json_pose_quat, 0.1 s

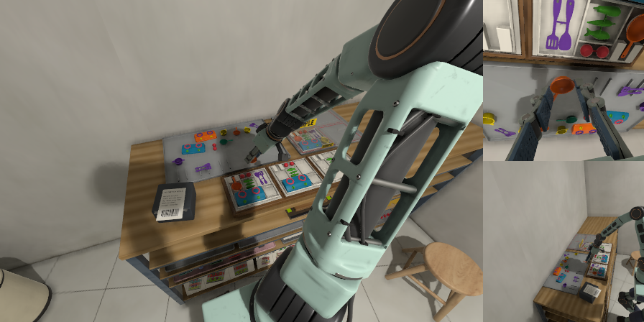R 507 -119 78, 43 19 -88, -40 92 1, 37. Base. Camera -3 108 603, 67 -23 -70, -33 -94 0
{"arm": {"position": [0.507, -0.119, 0.078], "rotation": [0.236, -0.196, 0.950, 0.052], "gripper": 0.037}, "base": [0.000, 0.000, 0.000]}

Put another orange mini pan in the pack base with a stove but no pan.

{"arm": {"position": [0.466, -0.161, 0.077], "rotation": [0.246, -0.260, 0.931, 0.075], "gripper": 0.032}}
